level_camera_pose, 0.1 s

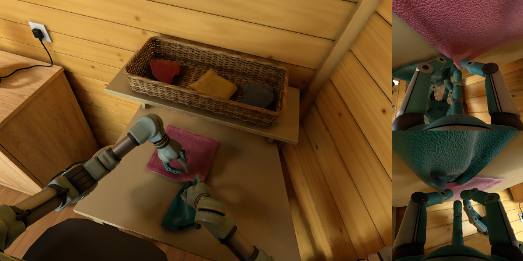R 52 804 360, -15 74 65, -81 -47 36, 16, tips 0 -18 143, 13 7 142, -13 7 142. L 11 812 443, 53 82 -20, 25 7 96, 18, tips 0 15 146, 15 -9 147, -15 -9 147. Base. Camera 874, 6 79 61, 100 -7 0
R513701340485574565419453536016t500500500i500500500m500500500 L503703361553582480525507596018t500500500i500500500m500500500 B500500500

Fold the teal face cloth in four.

R510702341490575565418457537033t500492503i510506505m490506505 L502705361553579470524520595003t500498499i496502499m503502499
